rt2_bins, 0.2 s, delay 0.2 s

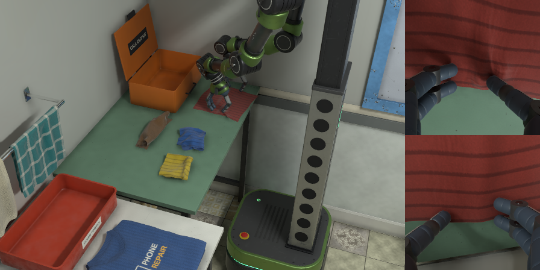R 363 -296 20, 2 -4 -100, 99 -10 3, 52, tips 0 -35 145, 12 34 147, -12 33 147. L 377 -85 22, 3 0 -100, -99 10 -3, 35, tips 0 26 144, 12 -26 146, -12 -26 146. Base. Camera -241 1843 1401, 27 -75 -60, -94 -35 1

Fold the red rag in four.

0 128 128 127 128 128 128 150 128 128 128 128 128 128 128 128 128 128 128 127 128 128 128 170 128 128 128 128 128 128 128 128 128 128 128 128
